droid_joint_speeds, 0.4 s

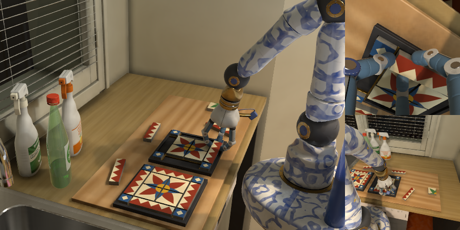R joints 29 -4 38 146 -4 28 -90, 345 31 44, 18 -5 -98, -22 97 -10, 27, tips 0 -19 145, 19 11 146, -20 12 146. Torso joints 525. Base. Camera -154 1077 725, 48 -75 -45, -83 -56 4

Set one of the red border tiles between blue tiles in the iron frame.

[0.00, -0.01, 0.00, -0.01, 0.01, 0.01, 0.00, 0.78, 0.000, -0.012, 0.001, 0.022, 0.009, 0.007, -0.023, 0.009, 0.007, 0.000, 0.000, 0.000, 0.000]
